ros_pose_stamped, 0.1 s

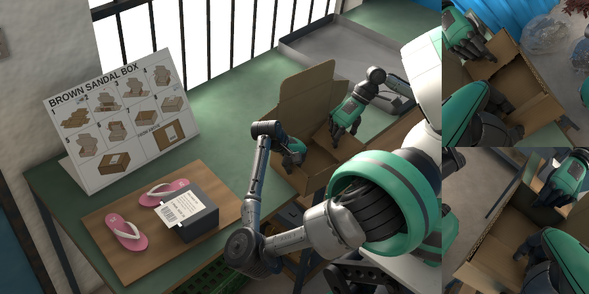R 361 -198 887, -1 -2 -100, 12 99 -2, 33, tips 14 13 124, 15 77 125, 6 43 71, -10 41 63, -22 39 57. L 384 9 879, 1 2 -100, 11 99 2, 0, tips 15 -41 122, 16 -59 123, 7 -45 63, -10 -43 56, -22 -41 51. Base. Camera -189 792 1867, 54 -48 -69, -66 -75 1
right_pose: {position: {x: 0.3614, y: -0.1980, z: 0.8866}, orientation: {x: -0.059, y: -0.998, z: 0.009, w: 0.002}}
right_gripper: {position: 0.0326}
right_thumb: {thumb_x: 0.0145, thumb_y: 0.0126, thumb_z: 0.1241}
right_index: {index_x: 0.0153, index_y: 0.0770, index_z: 0.1253}
right_middle: {middle_x: 0.0064, middle_y: 0.0433, middle_z: 0.0708}
right_ring: {ring_x: -0.0096, ring_y: 0.0408, ring_z: 0.0632}
right_little: {little_x: -0.0216, little_y: 0.0395, little_z: 0.0572}
left_pose: {position: {x: 0.3842, y: 0.0094, z: 0.8787}, orientation: {x: 0.057, y: 0.998, z: 0.008, w: 0.007}}
left_gripper: {position: 0.0000}
left_thumb: {thumb_x: 0.0151, thumb_y: -0.0413, thumb_z: 0.1219}
left_index: {index_x: 0.0159, index_y: -0.0592, index_z: 0.1234}
left_middle: {middle_x: 0.0065, middle_y: -0.0454, middle_z: 0.0628}
left_ring: {ring_x: -0.0097, ring_y: -0.0428, ring_z: 0.0557}
left_little: {little_x: -0.0218, little_y: -0.0413, little_z: 0.0510}
base: {forward: 0.0000, left: 0.0000, turn_left: 0.000}

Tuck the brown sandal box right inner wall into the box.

right_pose: {position: {x: 0.3619, y: -0.2032, z: 0.8842}, orientation: {x: -0.059, y: -0.998, z: 0.019, w: 0.003}}
right_gripper: {position: 0.0044}
right_thumb: {thumb_x: 0.0166, thumb_y: 0.0339, thumb_z: 0.1217}
right_index: {index_x: 0.0173, index_y: 0.0593, index_z: 0.1222}
right_middle: {middle_x: 0.0064, middle_y: 0.0433, middle_z: 0.0687}
right_ring: {ring_x: -0.0105, ring_y: 0.0412, ring_z: 0.0610}
right_little: {little_x: -0.0210, little_y: 0.0399, little_z: 0.0555}
left_pose: {position: {x: 0.3831, y: 0.0090, z: 0.8707}, orientation: {x: 0.058, y: 0.998, z: 0.011, w: 0.003}}
left_thumb: {thumb_x: 0.0194, thumb_y: -0.0676, thumb_z: 0.1089}
left_index: {index_x: 0.0206, index_y: -0.0341, index_z: 0.1118}
left_middle: {middle_x: 0.0065, middle_y: -0.0455, middle_z: 0.0629}
left_ring: {ring_x: -0.0099, ring_y: -0.0422, ring_z: 0.0561}
left_little: {little_x: -0.0214, little_y: -0.0413, little_z: 0.0510}
